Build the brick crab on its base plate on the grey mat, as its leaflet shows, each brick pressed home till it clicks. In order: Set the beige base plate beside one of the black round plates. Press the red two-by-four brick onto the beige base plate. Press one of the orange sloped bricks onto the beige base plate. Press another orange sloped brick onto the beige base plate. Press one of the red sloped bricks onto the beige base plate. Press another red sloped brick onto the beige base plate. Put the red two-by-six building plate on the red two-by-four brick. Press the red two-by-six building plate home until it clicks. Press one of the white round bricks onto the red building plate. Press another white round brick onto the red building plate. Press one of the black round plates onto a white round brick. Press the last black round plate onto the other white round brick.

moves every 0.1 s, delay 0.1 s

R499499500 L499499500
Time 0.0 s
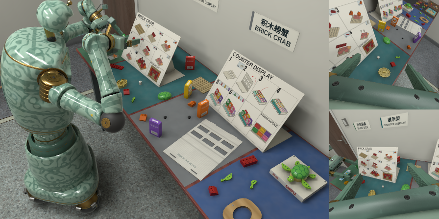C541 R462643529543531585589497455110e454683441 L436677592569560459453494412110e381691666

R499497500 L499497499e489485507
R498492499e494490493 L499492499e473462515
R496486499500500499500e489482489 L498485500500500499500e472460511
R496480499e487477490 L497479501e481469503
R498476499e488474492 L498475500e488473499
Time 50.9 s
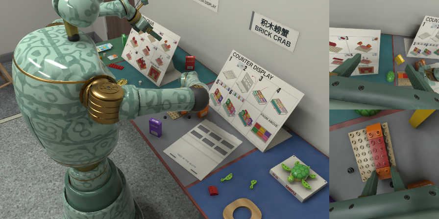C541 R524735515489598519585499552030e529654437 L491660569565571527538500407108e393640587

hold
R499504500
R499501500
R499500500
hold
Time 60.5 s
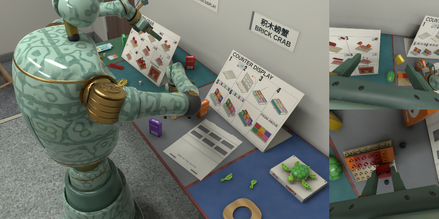C541 R515731513501600502553501415030e524663442 L491660569565571527538500407108e393640587

R501509501
R501507501
R500504500
R500502500
hold
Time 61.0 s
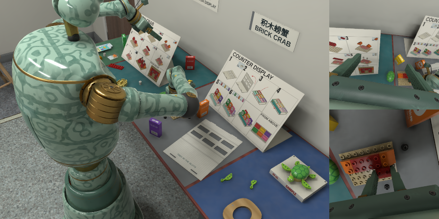C541 R515735514501600502553501415030e522665442 L491660569565571527538500407108e393640587

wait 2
R499501500
R499505500
R499509500
R499509500
hold
R499504500
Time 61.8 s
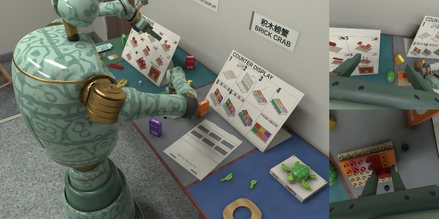C541 R515736514502600502553501415030e522666442 L491660569565571527538500407108e393640587

R499502500
R499501500
hold
hold
R499501500500499500514 L500499500500500500460
L500500500500500500460
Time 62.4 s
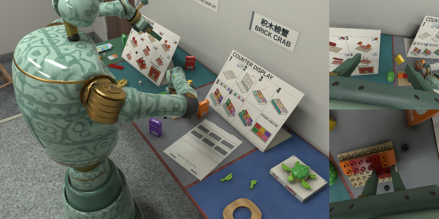C541 R515736514502600502553501415031e522666442 L491660569565571527538500407104e393640587

L500500500500500500461
hold
L499499499
hold
R500493500 L497504499500497500500
R500482500 L492513498500492501500
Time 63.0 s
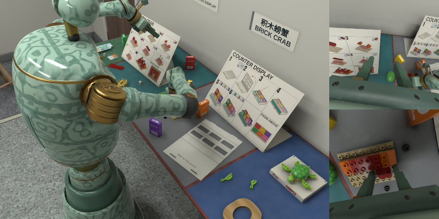C541 R515737514502600502554501416044e522666442 L491660569565571527538500407049e393640587

R505470495502500497500 L485523497499487502500
R513461486504499493500 L478533496498481504500
R519456477506497490500 L473540494498477504500
R524455471507497489500 L471544493498475504500
R526455469507497489500 L470546493497473504500
